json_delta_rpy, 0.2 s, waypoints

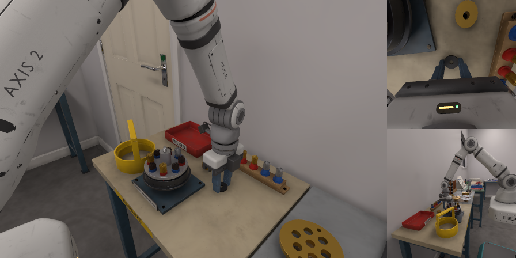R 544 159 813, 0 0 -100, 99 14 0, 33. Base. Camera 227 -193 1243, 47 74 -47, 84 -54 -1

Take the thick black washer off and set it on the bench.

{"arm": {"position": {"x": 0.3, "y": 0.0, "z": -0.6}, "rotation": {"roll": 0.0, "pitch": -0.1, "yaw": 0.0}, "grip": 0.44}}
